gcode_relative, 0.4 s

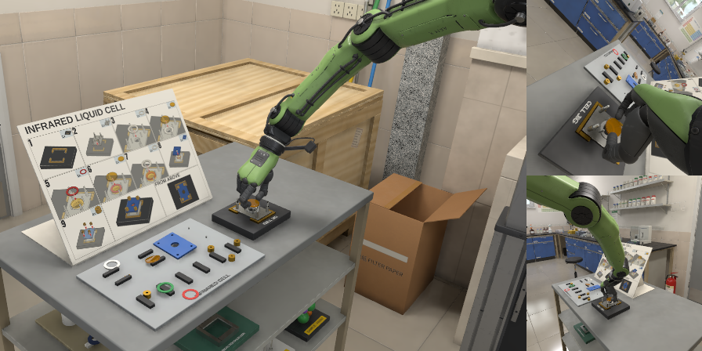R 99 -655 43, -3 -16 -99, 100 -4 -3, 16, tips 17 25 107, 18 67 108, 6 45 63, -10 43 55. Base. Camera 1070 -47 658, -78 -47 -42, -54 84 7

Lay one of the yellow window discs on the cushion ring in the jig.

G91 G1 X-0.3 Y-0.5 Z-11.3 A-1.8 B-1.0 C-0.2 S0.3
